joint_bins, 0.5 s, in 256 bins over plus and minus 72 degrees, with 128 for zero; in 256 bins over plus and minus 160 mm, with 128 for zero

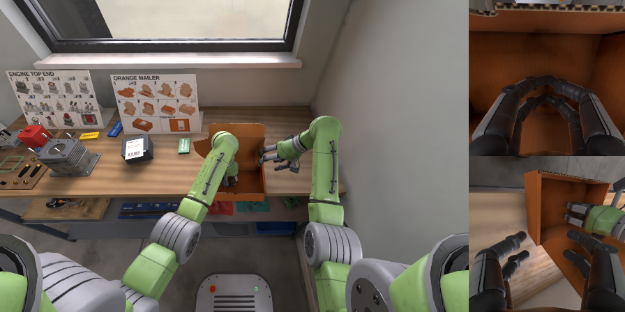R joints 9 -18 85 46 80 -132 -42, 526 -139 987, 16 50 -85, -7 87 49, 64, tips 18 -40 147, 18 40 147, -18 36 147, -18 -40 146. L joints -21 -4 64 41 44 -125 -26, 511 29 865, 2 -1 -100, 2 100 -1, 0, tips 19 5 143, 18 -4 144, -18 -6 144, -18 3 144. Torso joints 726. Base. Head 0 52. Camera 103 -2 1566, 62 0 -79, 0 -100 0

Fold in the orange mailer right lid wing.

122 137 114 134 114 148 114 130 128 128 128 128 128 128 128 131 128 128 128 128 128 128 128 128 128 128 128 0 128 125 126 128 131 123 128 131 123 128 125 123 128 128 128 128 128 128
